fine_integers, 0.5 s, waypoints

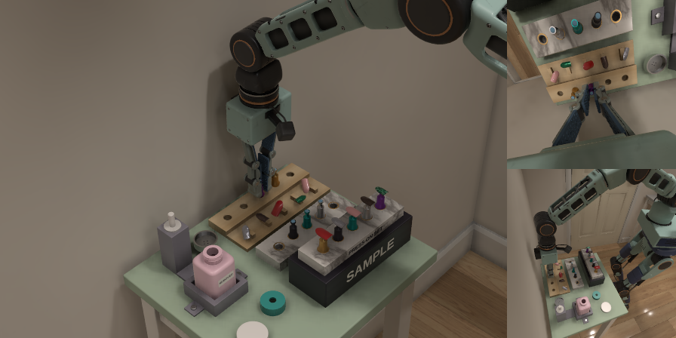R 630 257 46, 3 1 -100, -28 96 0, 11. Base. Camera -366 782 990, 69 -36 -63, -49 -87 -4
62994,25660,4565,-4466,30731,110,1081,0,0,0

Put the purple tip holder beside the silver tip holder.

59705,22487,8336,-4464,30728,111,0,-11,0,1
